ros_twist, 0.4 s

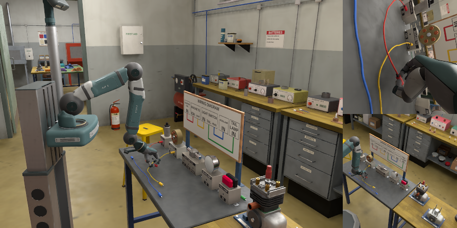R 463 114 807, 35 -31 -88, 64 76 -1, 1, tips 18 34 106, 19 58 108, 6 43 68. Base. Camera 479 -1338 1521, 5 96 -27, 100 -5 0

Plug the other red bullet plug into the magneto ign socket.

twist: {linear: {x: 0.030, y: 0.204, z: 0.048}, angular: {x: -0.66, y: 0.20, z: 1.10}}
gripper: {position: 0.000}
thumb: {thumb_x: 0.000, thumb_y: -0.007, thumb_z: 0.003}
index: {index_x: 0.000, index_y: 0.005, index_z: 0.002}
middle: {middle_x: 0.000, middle_y: 0.000, middle_z: -0.007}
cmd_vel: {linear: {x: 0.000, y: 0.000}, angular: {z: 0.000}}
